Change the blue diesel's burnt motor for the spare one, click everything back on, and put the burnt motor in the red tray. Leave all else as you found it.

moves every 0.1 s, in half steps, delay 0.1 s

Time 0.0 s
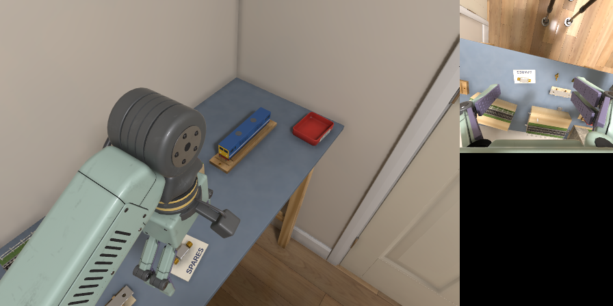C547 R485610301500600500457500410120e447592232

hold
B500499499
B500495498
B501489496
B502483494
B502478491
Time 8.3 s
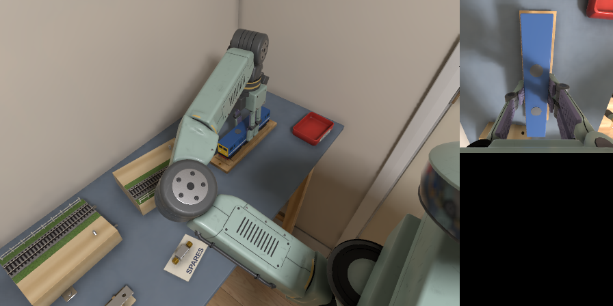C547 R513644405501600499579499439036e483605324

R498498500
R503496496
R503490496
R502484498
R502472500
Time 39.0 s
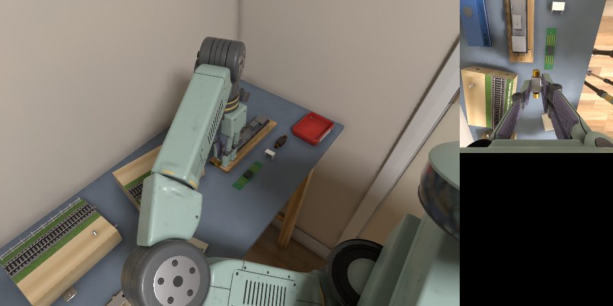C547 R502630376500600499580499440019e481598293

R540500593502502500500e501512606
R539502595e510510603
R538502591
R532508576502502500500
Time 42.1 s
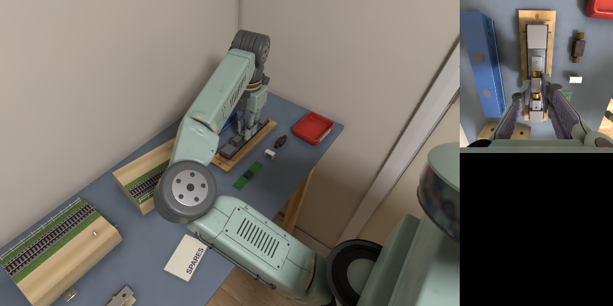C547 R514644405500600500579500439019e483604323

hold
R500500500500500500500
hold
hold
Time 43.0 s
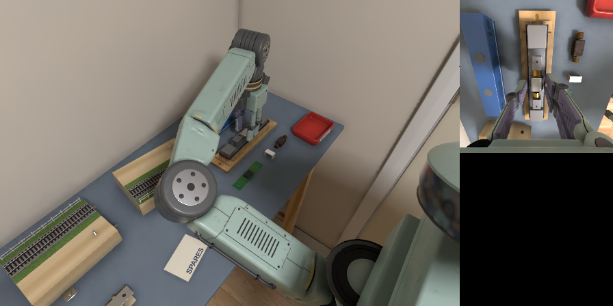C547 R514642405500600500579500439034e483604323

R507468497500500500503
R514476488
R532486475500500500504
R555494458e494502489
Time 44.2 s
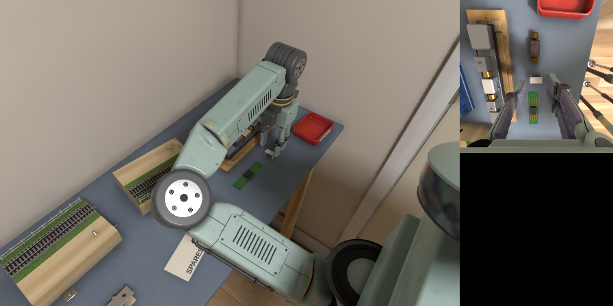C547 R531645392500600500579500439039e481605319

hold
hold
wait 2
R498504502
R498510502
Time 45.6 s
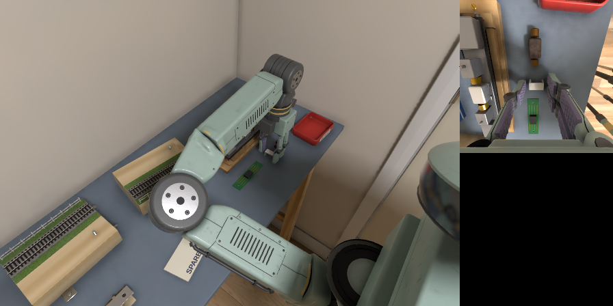C547 R531651392500600500579500439039e480608319

R500500500500500500480
hold
hold
hold
hold
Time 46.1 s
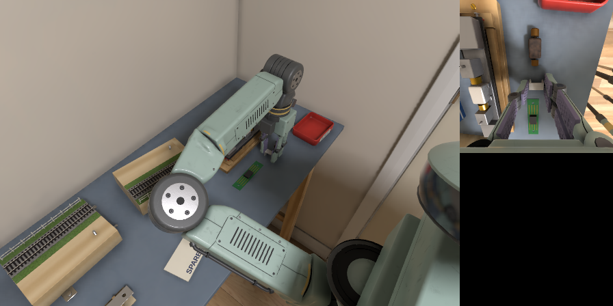C547 R531651392500600500579500439026e480608319

hold
R500500500500500500491
hold
R500498500
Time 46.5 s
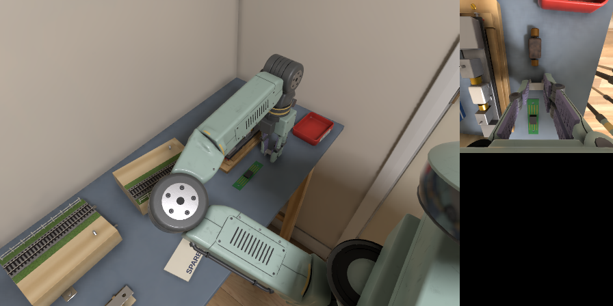C547 R531651392500600500579500439026e480608319

R500492500
R500482500
R500464500
R498448502
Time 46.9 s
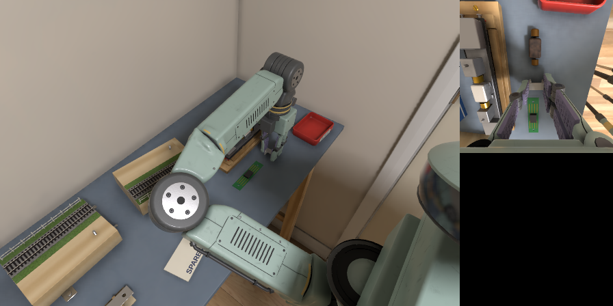C547 R531649392500600500579500439026e481607319

R491442507
R477444517
R456458534
R440472547
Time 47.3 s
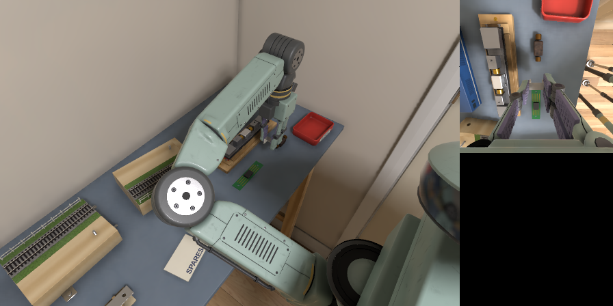C547 R527637394500600500579500439026e483603321

R438488547
R445496542
R463500529
R477504517
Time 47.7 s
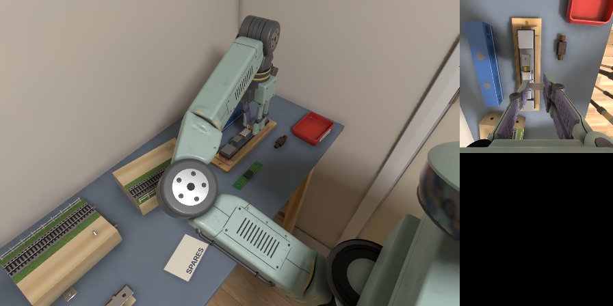C547 R516635403501600500579499439026e484604325

R489512508
R497518504
R500520500
R500516500
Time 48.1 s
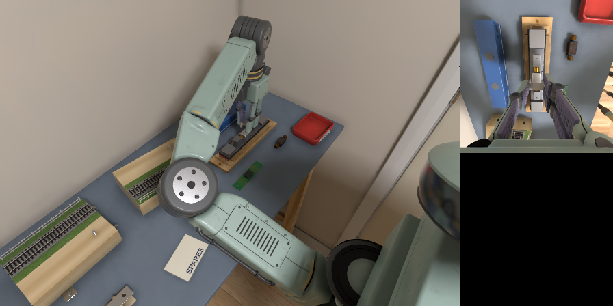C547 R514637405500600500579500439026e483605325

R500508500
hold
hold
R500500500
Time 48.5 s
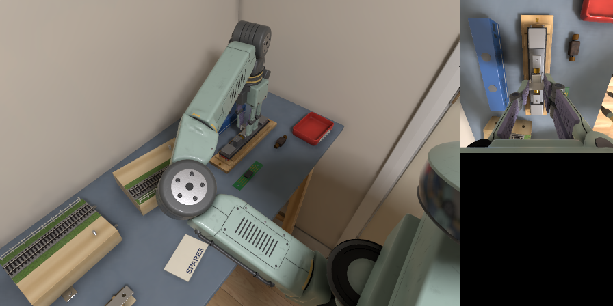C547 R514639405500600500579500439026e483606325

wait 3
R502504500
R502506500
R500508500
R500510498
R500512498
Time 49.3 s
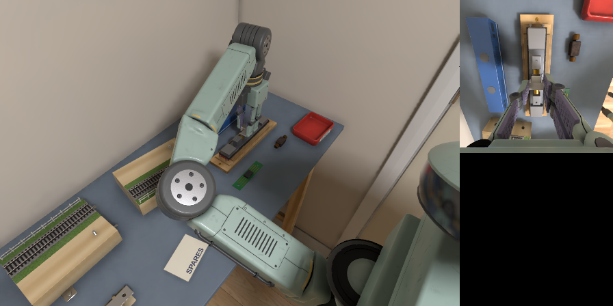C547 R514640405500600500579500439026e483607325

R500512500
R498510502
R500510500
R500510500
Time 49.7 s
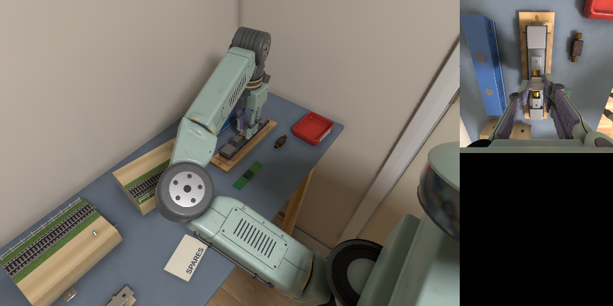C547 R514643405500600500579500439026e482608324

R500508500
hold
R500504500
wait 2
R500510500
R500516500
R500520500
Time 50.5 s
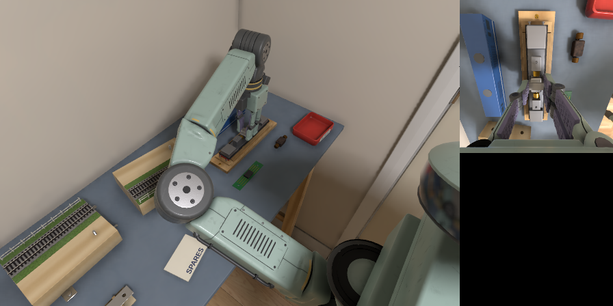C547 R514643405500600501579500439026e482608324

R498526500
hold
hold
R500516500
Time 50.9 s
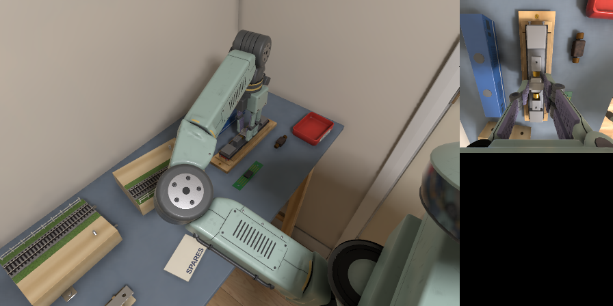C547 R514644405500600501579501439026e481608324

R500508500
R500500500
R500496500
R500494500
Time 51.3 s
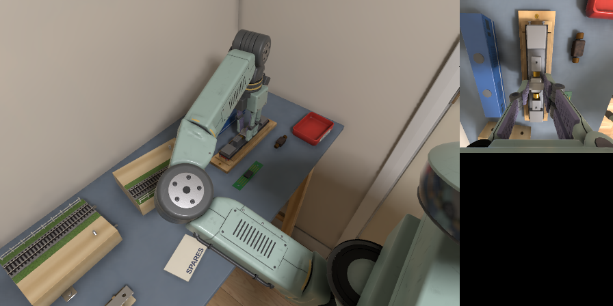C547 R514644405500600500579500439026e482608324

R500492500
hold
hold
hold
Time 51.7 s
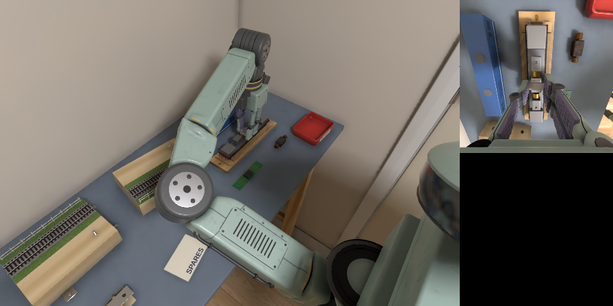C547 R514643405500600500579500439026e482608324

R500504500
R500508500500500500514
hold
hold
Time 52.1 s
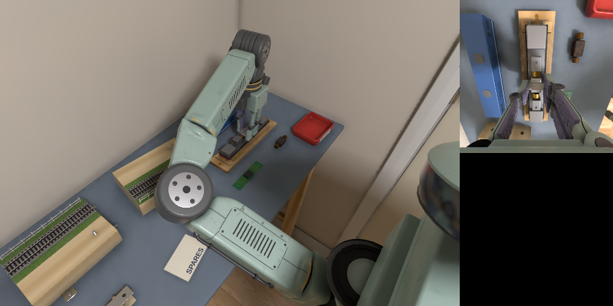C547 R514644405500600500579500439030e482608324

hold
hold
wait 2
R500494500
R500488500
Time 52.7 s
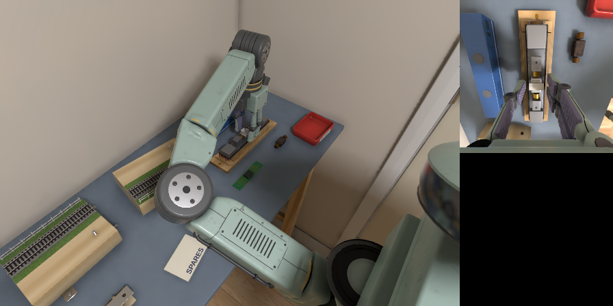C547 R514644405500600500579500439040e482608324

R500476500
R500468498500500500495
R500468488
R502480474500500500491
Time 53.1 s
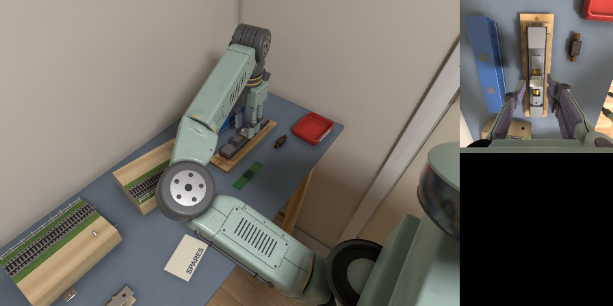C547 R514638405500600500579500439037e483605324

R502492450
R503498428500500500494
R504498410
R505502404498500500496
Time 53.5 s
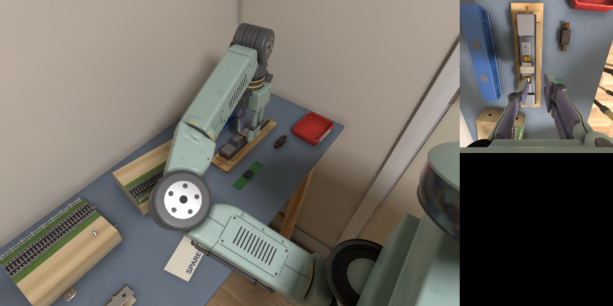C547 R514637393500600501579501439025e479605312

R503512415
R502522434
R503536458
R502544472
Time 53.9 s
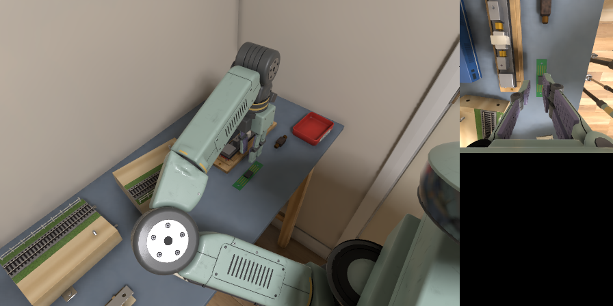C547 R515640377500600500579500439023e476608300

R500536488
R499522496
R500510500
hold
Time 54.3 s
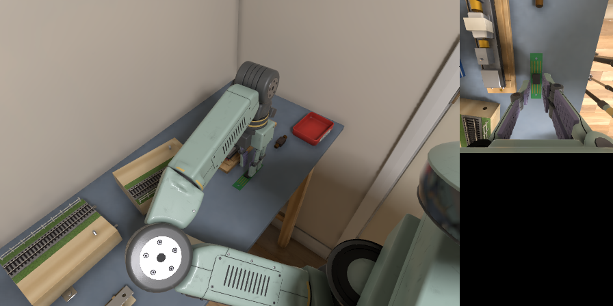C547 R515646375500600500579500439022e475611298

hold
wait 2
R500504500
R500510500
R500520500
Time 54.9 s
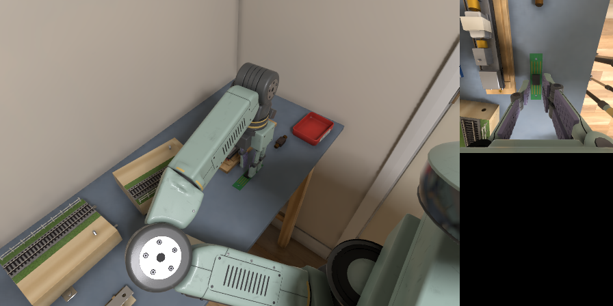C547 R515647375500600500579500439023e474611298

R500526500
R500524500
R500520500
R500512500
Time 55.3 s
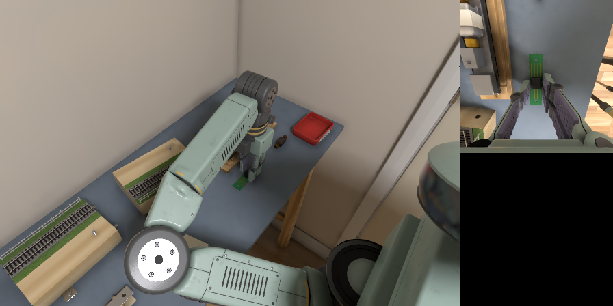C547 R515652375500600500579500439022e474613298

R500508500
hold
hold
R500500500500498500486
hold
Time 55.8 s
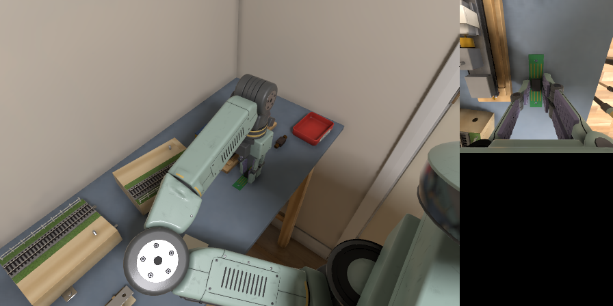C547 R515653375500600500579500439022e473614298

hold
hold
hold
hold
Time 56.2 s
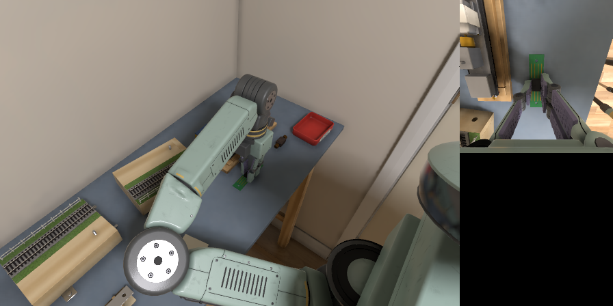C547 R515653375500600500580500439016e473614298

hold
hold
R500498500
R500492500
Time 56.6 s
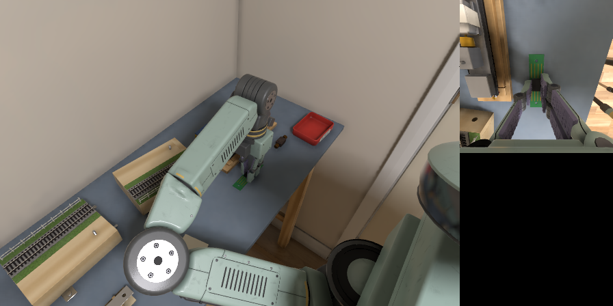C547 R515653375500600500580500439015e473613298

R500480502
R498464512
R498450526
R498442550
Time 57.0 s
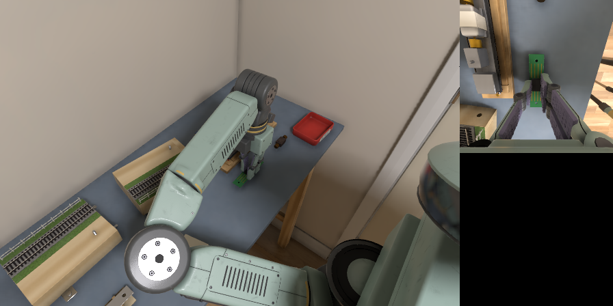C547 R515648376500600500580500439015e475610300

R499444573
R496458590
R497472597
R497488585
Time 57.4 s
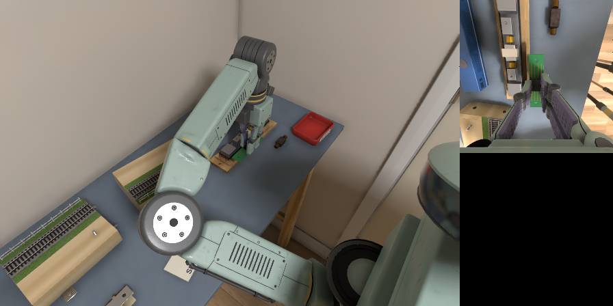C547 R514637392501600499580499439015e481605316

R498498564
R497508544
R498514526
R498510512
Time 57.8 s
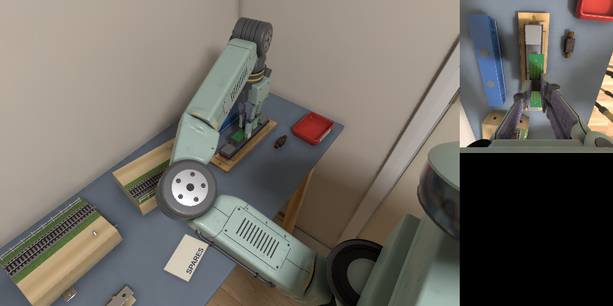C547 R514637404500600499579499439015e484605325

hold
hold
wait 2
R500502500
R500504500500502500500
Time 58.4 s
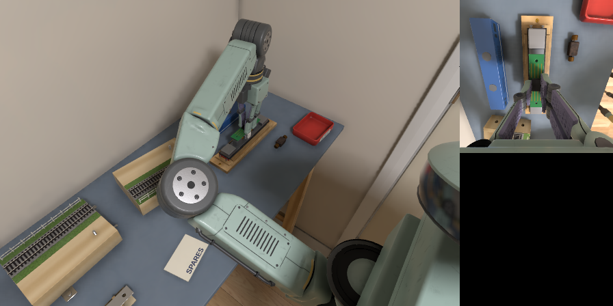C547 R514638405500600500580500439015e483605325

R500506500
R500508500
R500508500
R500508500
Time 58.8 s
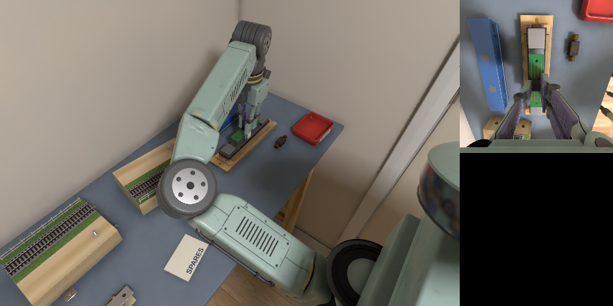C547 R514639405500600500579500439015e483606325

R500506500
hold
hold
R500510500
R500516500
